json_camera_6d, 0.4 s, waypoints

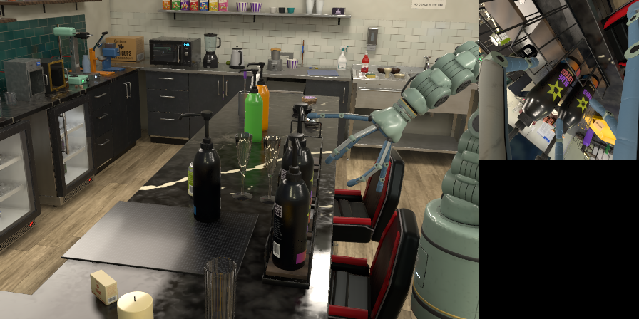R 258 13 1285, -71 64 31, -13 31 -94, 121, tips 0 -67 191, 138 -45 166, 39 54 192, -39 54 191, -138 -45 165. Camera 1777, 2 -94 -33
{"arm": {"position": [0.258, 0.013, 1.285], "rotation": [0.694, 0.707, 0.135, -0.131, 0.309, -0.942], "gripper": 0.121, "thumb": [0.000, -0.067, 0.191], "index": [0.138, -0.045, 0.166], "middle": [0.039, 0.054, 0.192], "ring": [-0.039, 0.054, 0.191], "little": [-0.138, -0.045, 0.165]}}

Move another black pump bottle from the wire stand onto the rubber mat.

{"arm": {"position": [0.262, 0.034, 1.266], "rotation": [0.712, 0.682, 0.165, -0.096, 0.327, -0.940], "gripper": 0.121, "thumb": [0.000, -0.066, 0.191], "index": [0.138, -0.045, 0.166], "middle": [0.040, 0.055, 0.191], "ring": [-0.040, 0.054, 0.191], "little": [-0.138, -0.045, 0.165]}}
